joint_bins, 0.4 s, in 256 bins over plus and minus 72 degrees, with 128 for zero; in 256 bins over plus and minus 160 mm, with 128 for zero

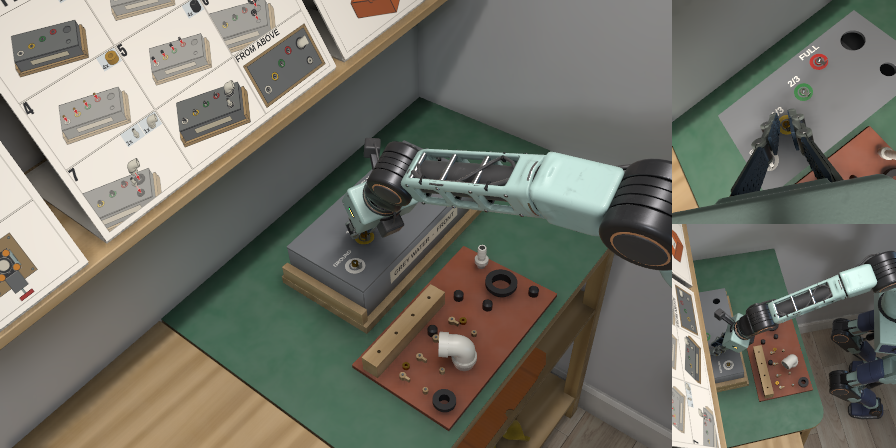R joints -51 39 -29 79 -1 39 36, 660 291 920, 53 -5 -85, -7 -100 1, 17. Torso joints 229. Base. Camera -160 704 1871, 64 -28 -71, -49 -87 -10

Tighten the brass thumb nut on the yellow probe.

181 120 184 135 147 119 32 32 128 128 128 128
